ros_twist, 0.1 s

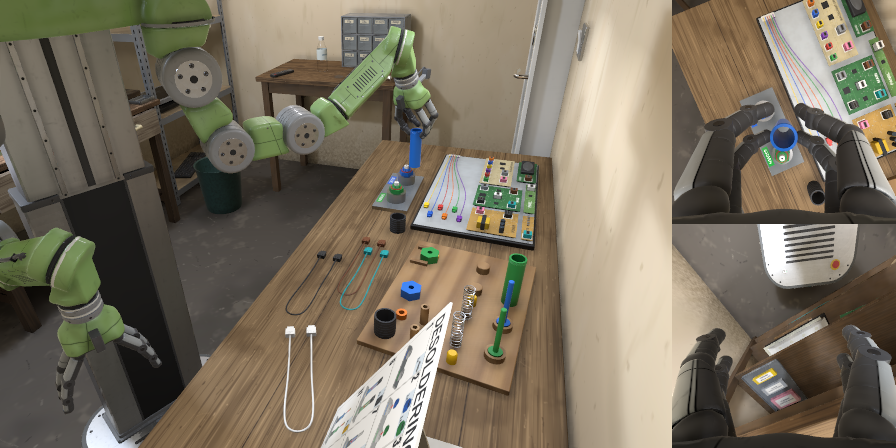R 272 -145 795, 0 0 -100, 9 100 0, 126, tips 18 -74 147, 18 74 147, -18 74 147, -18 -74 147. L 230 772 999, 0 42 -91, 100 1 1, 22, tips 18 19 147, 18 -19 147, -18 -21 147, -18 21 147. Base. Camera 959 -232 1427, -63 58 -51, 69 72 -3

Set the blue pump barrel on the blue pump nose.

right_twist: {linear: {x: -0.003, y: 0.000, z: 0.001}, angular: {x: 0.00, y: 0.00, z: 0.00}}
right_gripper: {position: 0.126}
right_thumb: {thumb_x: 0.000, thumb_y: 0.000, thumb_z: 0.000}
right_index: {index_x: 0.000, index_y: 0.000, index_z: 0.000}
right_middle: {middle_x: 0.000, middle_y: 0.000, middle_z: 0.000}
right_ring: {ring_x: 0.000, ring_y: 0.000, ring_z: 0.000}
left_twist: {linear: {x: -0.133, y: 0.059, z: -0.007}, angular: {x: -0.04, y: -0.04, z: 0.20}}
left_gripper: {position: 0.022}
left_thumb: {thumb_x: 0.000, thumb_y: 0.000, thumb_z: 0.000}
left_index: {index_x: 0.000, index_y: 0.000, index_z: 0.000}
left_middle: {middle_x: 0.000, middle_y: 0.010, middle_z: 0.000}
left_ring: {ring_x: 0.000, ring_y: -0.010, ring_z: 0.000}
cmd_vel: {linear: {x: 0.000, y: 0.000}, angular: {z: 0.00}}
